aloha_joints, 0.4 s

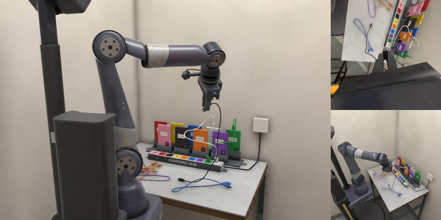R joints 60 0 90 29 84 1, 318 -231 348, 46 15 -87, 77 42 48, 15. Torso joints 494. Base. Camera -804 -391 590, 94 27 -22, 27 -96 -1
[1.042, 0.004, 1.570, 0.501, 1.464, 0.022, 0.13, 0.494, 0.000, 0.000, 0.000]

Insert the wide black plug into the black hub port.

[1.111, -0.059, 1.371, 0.583, 1.548, -0.221, 0.00, 0.494, 0.000, 0.000, 0.000]
